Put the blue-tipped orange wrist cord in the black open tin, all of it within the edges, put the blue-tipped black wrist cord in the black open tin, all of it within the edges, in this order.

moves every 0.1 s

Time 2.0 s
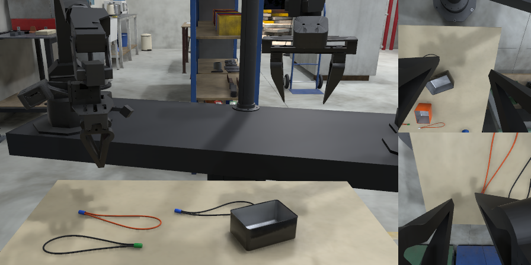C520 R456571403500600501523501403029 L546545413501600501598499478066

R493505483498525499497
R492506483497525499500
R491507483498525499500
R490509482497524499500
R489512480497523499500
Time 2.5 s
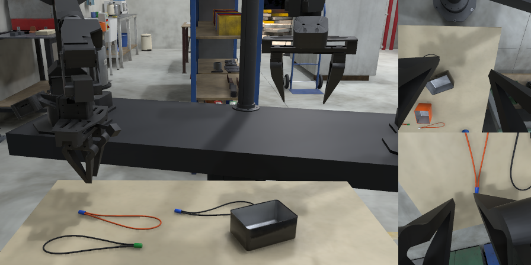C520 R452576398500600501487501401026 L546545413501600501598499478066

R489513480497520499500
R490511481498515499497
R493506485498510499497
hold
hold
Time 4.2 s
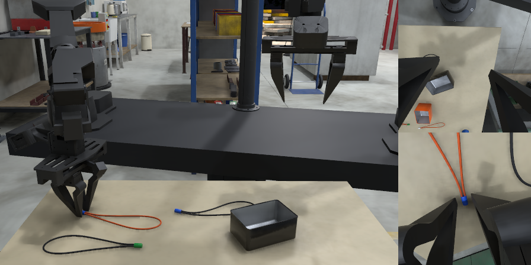C520 R449590394500600500470500405018 L546545413501600501598499478066

R500500498499500500480
hold
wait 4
R500489496
R503477496
R507461497499500500500
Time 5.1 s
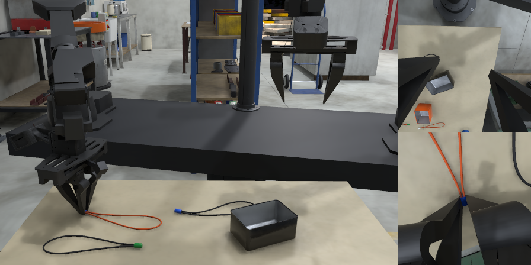C520 R449589395500600501470501405006 L546545413501600501598499478066

R514447497497498499500
R522433499496496499500
R529424502495494498500
R536424507495493498500
R543428511495491498500
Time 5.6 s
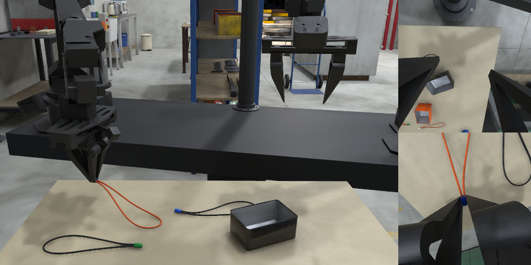C520 R454575396499600503474503404006 L546545413501600501598499478066

R551435514495491498500
R557442518495490498500
R563452520495490498500
R566462521496490498500
R568473522496491498500
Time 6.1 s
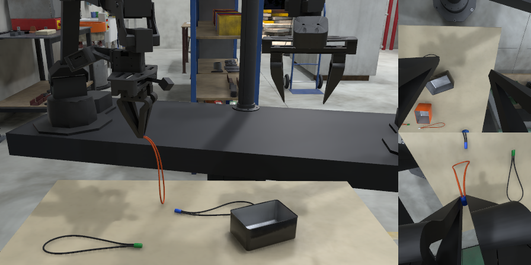C520 R477556404499600501487501401006 L546545413501600501598499478066

R568486522498491499500
R561494520498492499500
R551500517498493499500
R533508512498495499500
R515515507
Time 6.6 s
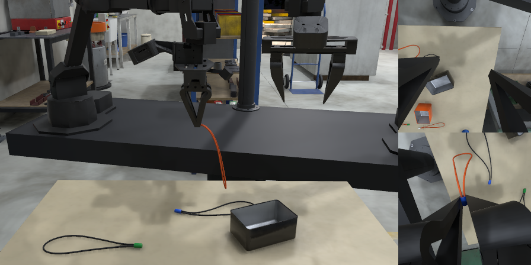C520 R499557413499600500498500400006 L546545413501600501598499478066

R496524502
R480533499
R469534497
R463529494497500497500
R464527493
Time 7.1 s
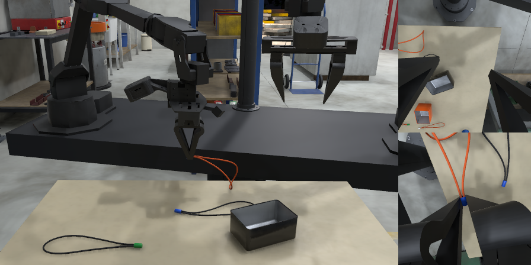C520 R493574414498600502500502400006 L546545413501600501598499478066

R469527494
R478523496
R486517498
R493510498
R497506498
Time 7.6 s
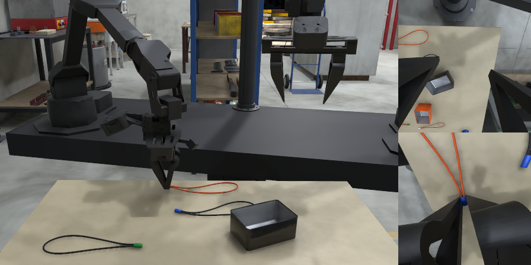C520 R483589414498600501499501400006 L546545413501600501598499478066

hold
R500497497
hold
hold
R500495498498501499510 L494495499498503503500
R500494497498501499507 L487499499498506504494
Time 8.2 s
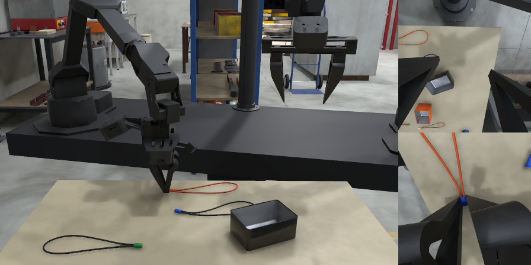C520 R483590414499600500500500400010 L546545413501600501597499478066

R500486497 L477505500497512505500
R500476498 L466510500496517506493
R497462500 L459513500495521507500
R493448502 L455515500494523508495
R485440507 L453516500494524508500
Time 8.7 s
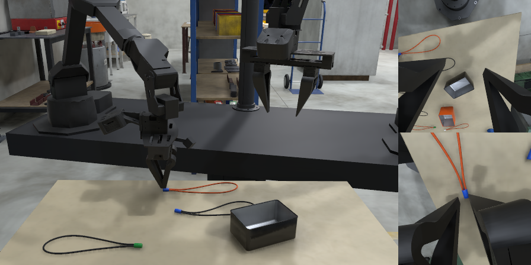C520 R482586415498600502499502400013 L535551413496600497590502456050

R474443516 L452516500494524508495
R464449524 L452515500494524508500
R460452528 L452515500494524509495
R458453530 L452514500494524509500
R457455531 L452514501494523509495
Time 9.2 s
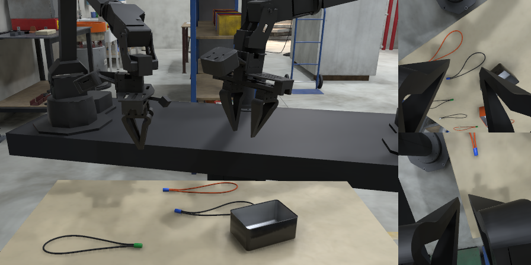C520 R471571423499600500499500400013 L520559413487599494572505430040

R458457531 L452514501494523509500
R460460529 L452514502495523509496
R467466524 L452514502495524509500
R476473518 L451513501495524508495
R485482511 L451513500495524509500
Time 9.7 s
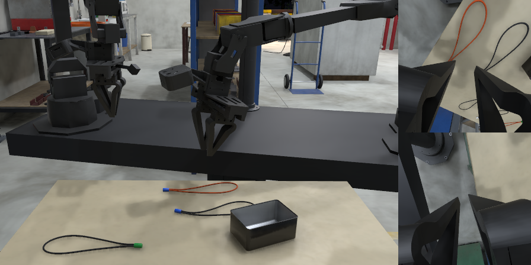C520 R456558434499600500499500400013 L503569413476597494544505410026

L452513501495523509500
L455514501495522509500
R498492501 L459514502495519508500
L466511502496515507500
L475507502498510506497
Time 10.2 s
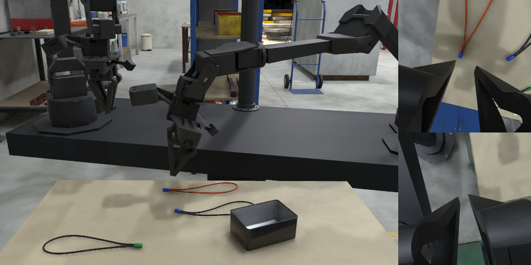C520 R453556437499600500499500400013 L485579413467594497511500401026

L484500502499506504500
hold
hold
hold
hold
hold
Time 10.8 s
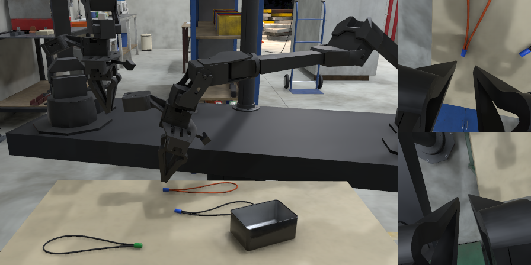C520 R453556437499600500499500400013 L483582414465594498507500400023

L496496502499501503497
L496504503499501503495
L496511505
L496511505
L496509504
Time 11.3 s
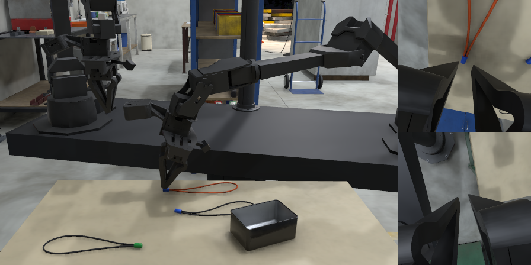C520 R453556437499600500499500400013 L482587414465593497506500400018

L497506503
L498502501
L498498501500500501500
L498498501
hold
L498498501500500501482
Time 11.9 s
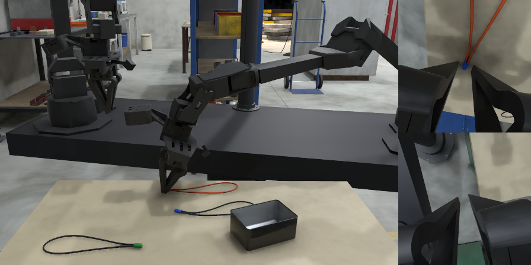C520 R453556437499600500499500400013 L482589415464593497506500400018

hold
hold
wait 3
L498487499
L498474498499499501500
L499458495498498501500
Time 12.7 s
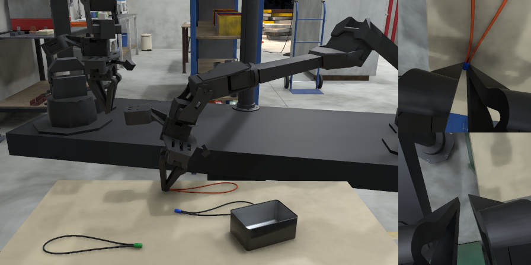C520 R453556437499600500499500400013 L482588415465594498506500400006

L500443491497497503500
L502429485497496504500
L506414479496494506500
L510405470495493508500
L515405464494492508500
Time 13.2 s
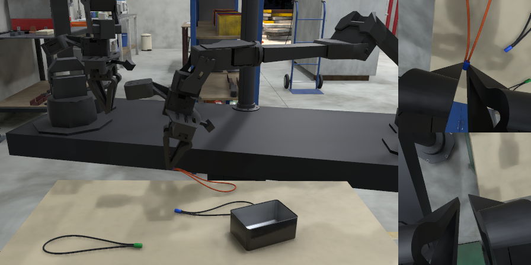C520 R453556437499600500499500400013 L486573411468594494511498401006

L520410459494492508500
L525415455494492507500
L529422451494492507500
L533430447493493506500
L535440445494493506500
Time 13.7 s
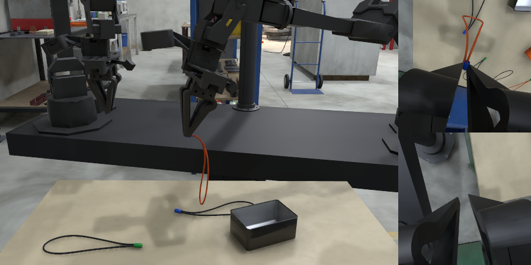C520 R453556437499600500499500400013 L495552394466593486522493403006

L535449445494493505500
L532459450495494504500
L527467458495495503500
L520472469
L513477480496498504500
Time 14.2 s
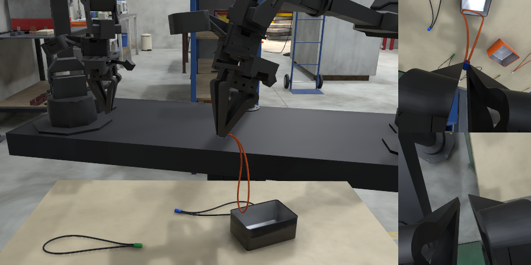C520 R453556437499600500499500400013 L508546375468593480529489405006

L507478489497499504500
hold
hold
hold
hold
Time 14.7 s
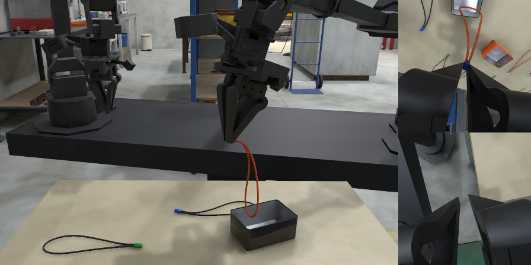C520 R453556437499600500499500400013 L509547372469593479530489405006

hold
hold
hold
hold
hold
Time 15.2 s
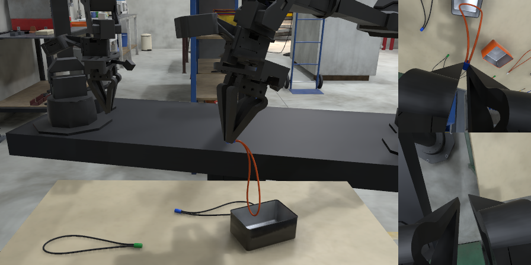C520 R453556437499600500499500400013 L509547372469593479530489405006

hold
hold
hold
hold
hold
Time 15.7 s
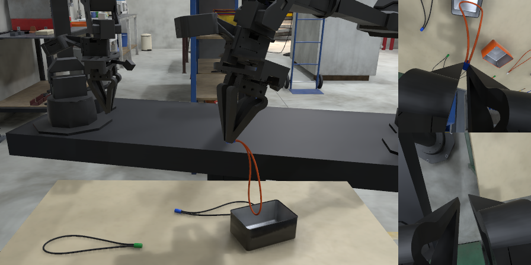C520 R453556437499600500499500400013 L509547372469593479530489405006

hold
hold
hold
L498486500
L496496500
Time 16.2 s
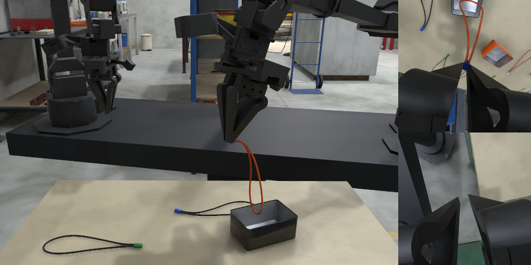C520 R453556437499600500499500400013 L509547372469593479530489405006

L492509499
L489515499498500504500
L489521498499500502500
L491531499502500498500
L500542501505500493500
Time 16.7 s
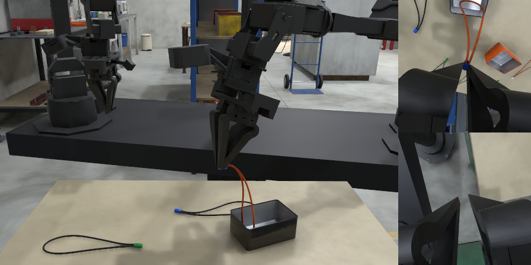C520 R453556437499600500499500400013 L507559371469593480530489405006

L509539503507500490500
L521531507509500487500
L531525509510500484500
L535522509510500484500
L534523508510500485500
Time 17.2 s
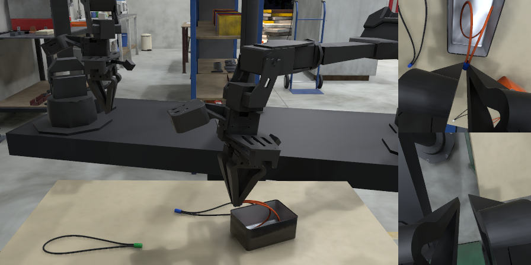C520 R453556437499600500499500400013 L514575375488599492528496404006

L526526505508500488500
L516527503
L508523502503500496500
L502517501
L500508499
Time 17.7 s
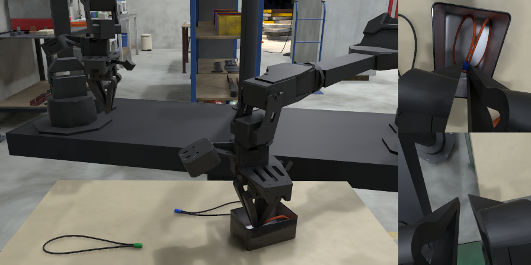C520 R453556437499600500499500400013 L522586377500600500528500404006

hold
L499497498499500501500
hold
hold
L498496499499500501510
L498496499499500501507
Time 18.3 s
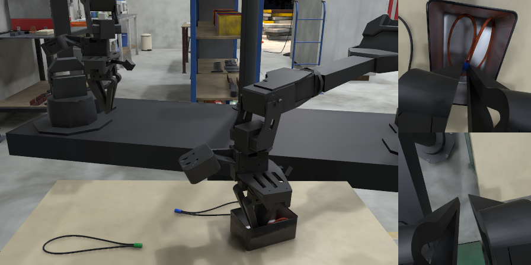C520 R453556437499600500499500400013 L522588377500600500528500404007

hold
L498495499
L498490498
L497478498
L496463497498500502500
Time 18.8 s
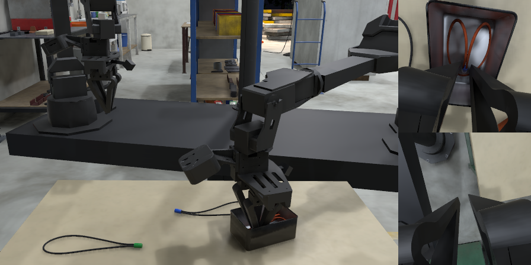C520 R453556437499600500499500400013 L522588377500600500528500404013

L494447497498500504500
L491440499497502506500
L486440504497506508500
L479446510496511511500
L470456516496515515500
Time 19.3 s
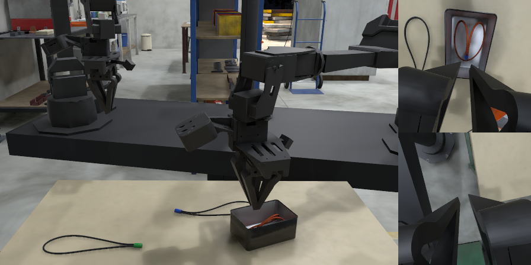C520 R453556437499600500499500400013 L520575377498600501524501403013

L464465520496519517505
L462475522496520518500
L463483523497521518507
L463487521497521518500
L463489520497521518500
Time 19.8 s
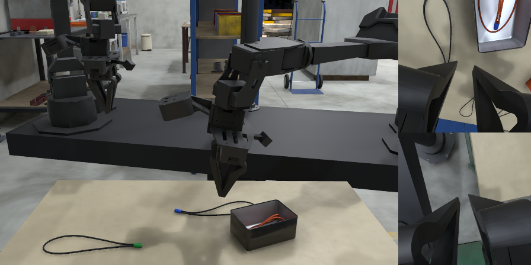C520 R453556437499600500499500400013 L507575386480598503495502400021

L462490520497520518500
L463495520498519517503
L465501520498517514500
L469509518499514511500
L475509513499509508500
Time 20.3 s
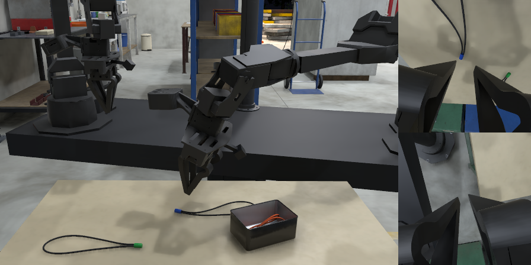C520 R453556437499600500499500400013 L494578393464593508469497405024

L481503508499505507500
L487497504
L491492501499501504500
hold
hold
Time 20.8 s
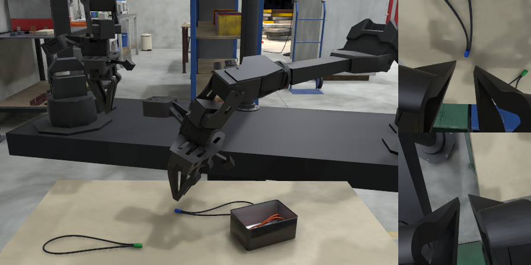C520 R453556437499600500499500400013 L491581396461592510466495406024

L494495499499501503496
L493502499499501503494
L492509499
L493511499
L494510500
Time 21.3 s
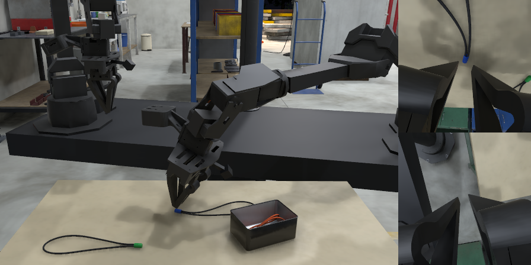C520 R453556437499600500499500400013 L490586395461592510465495406018

L496507501
L497504502500500501500
hold
hold
L497497502500500501481
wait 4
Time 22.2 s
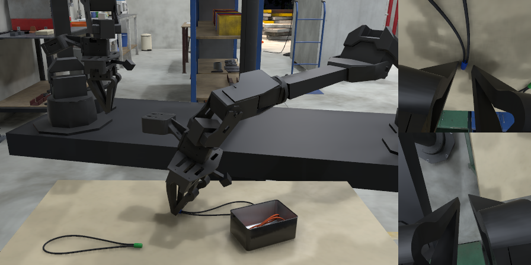C520 R453556437499600500499500400013 L489589395460591509465494406018

hold
hold
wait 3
L497485501499499501500
L497473500499497501500
L497457498499494502500
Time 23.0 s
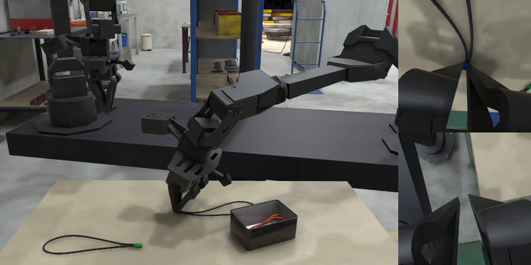C520 R453556437499600500499500400013 L490588396461592510466496406005

L497439496498491503500
L498420493496487505500
L499403490494483507500
L502395488493481509500
L506395485493480509500
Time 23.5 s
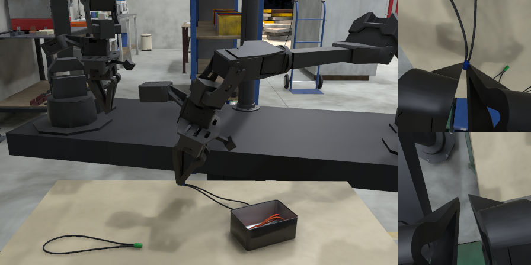C520 R453556437499600500499500400013 L491571394461592501486495401005

L513399480493480509500
L519407474493479508500
L527419466494479507500
L532431460494479505500
L534445458495482504500
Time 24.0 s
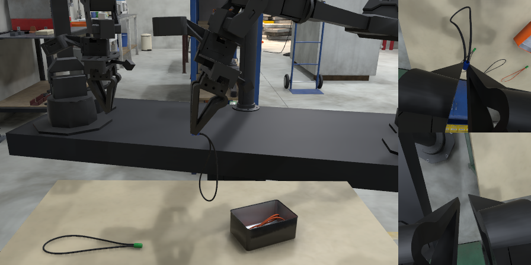C520 R453556437499600500499500400013 L498547384460591485515490402005

L532456462496484503500
L525464471497489503500
L518469480497492503500
hold
L505471496497498504500
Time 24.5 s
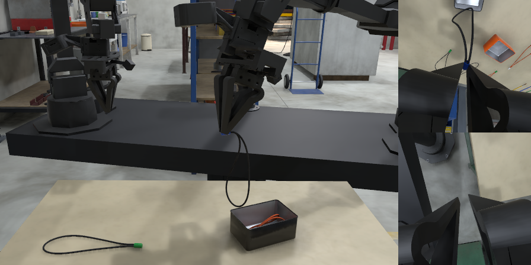C520 R453556437499600500499500400013 L508544373465591478529489405005

L502471499
hold
hold
hold
hold
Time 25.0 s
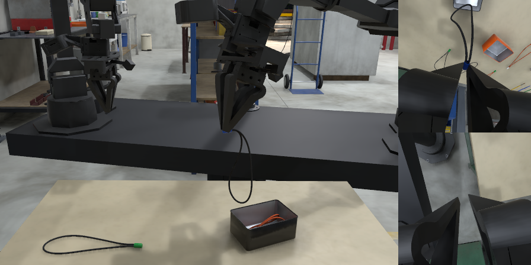C520 R453556437499600500499500400013 L508543373466591478530488405005

hold
hold
hold
hold
hold
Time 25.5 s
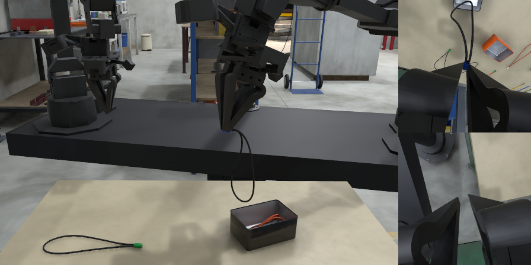C520 R453556437499600500499500400013 L508543373466591478530488405005

hold
hold
hold
hold
hold
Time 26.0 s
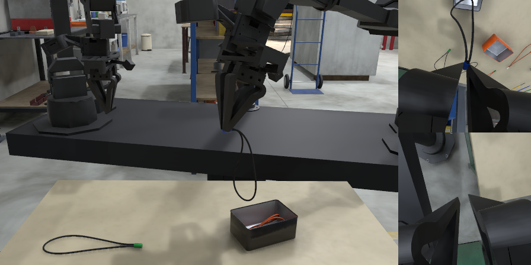C520 R453556437499600500499500400013 L508543373466591478530488405005

hold
hold
hold
hold
hold
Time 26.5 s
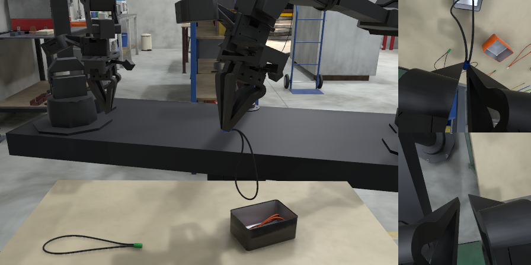C520 R453556437499600500499500400013 L508543373466591478530488405005

hold
hold
hold
L501479499496502503500
L501483499495505502500
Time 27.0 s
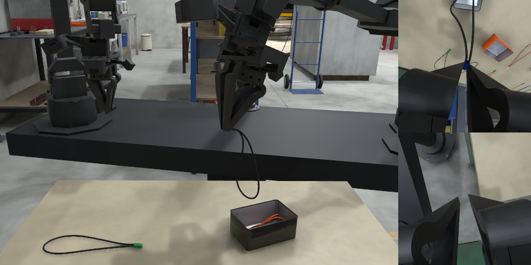C520 R453556437499600500499500400013 L508543372466591478530488405005

L501487499494510501500
L501490499492514500500
L500492499492516500500
L499495498492515500500
L497502497493511501500
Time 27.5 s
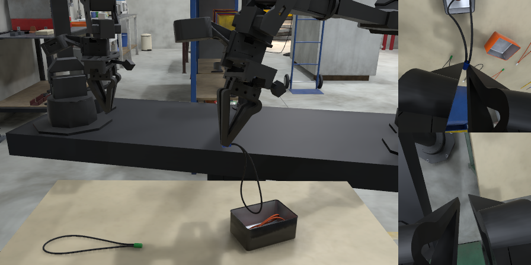C520 R453556437499600500499500400013 L508548372467592478513482403005

L493508495495506502500
L489512494497503502500
L487518494
L489529496500501498500
L493530498502501497500
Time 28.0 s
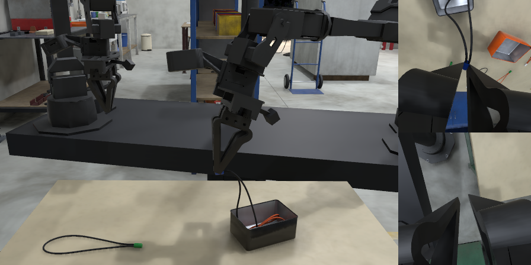C520 R453556437499600500499500400013 L506558371467592478505479402005

L503530503504500493500
L514529506507500490500
L525524510509500487500
L533521512510500484500
L536520512511500483500
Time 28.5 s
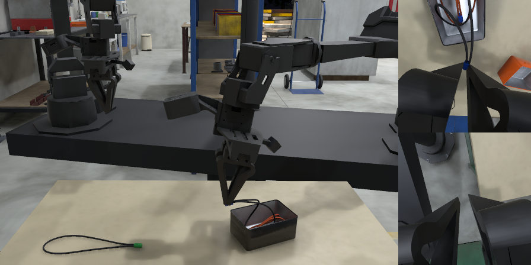C520 R453556437499600500499500400013 L511573374482598488502488401005

L533520510510500485500
L525522507508500488500
L516524504505500492500
L508522501503500495500
L503516500
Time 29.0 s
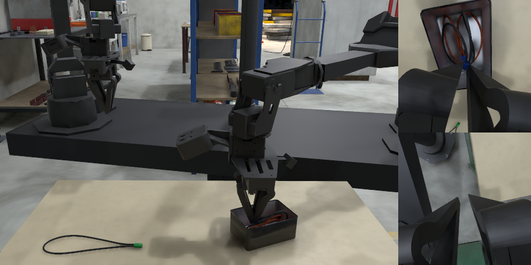C520 R453556437499600500499500400013 L520584377498600499501499400005

L501508499
hold
hold
hold
hold
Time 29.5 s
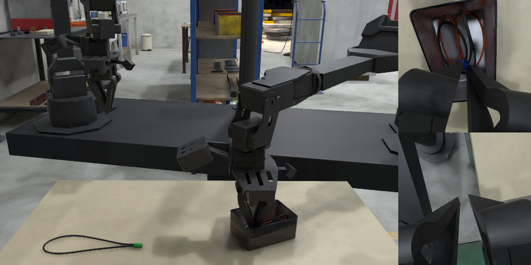C520 R453556437499600500499500400013 L521587377500600500501500400005

hold
hold
L498495499500500501510
L498495499500500501507
hold
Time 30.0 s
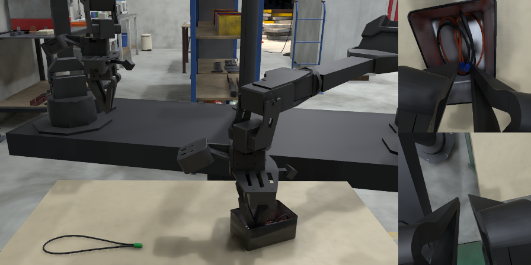C520 R453556437499600500499500400013 L521588377500600500501500400013

hold
L496490498
L496481497
L495468497498500503500
L496452498
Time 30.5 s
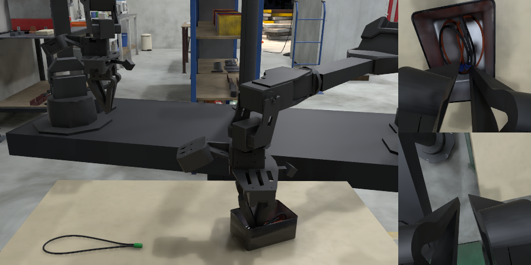C520 R453556437499600500499500400013 L521587377501600501501501400012

L498438499497500504500
L504426504496500505500
L513418509496500506512
L523418517
L533427523497500505516
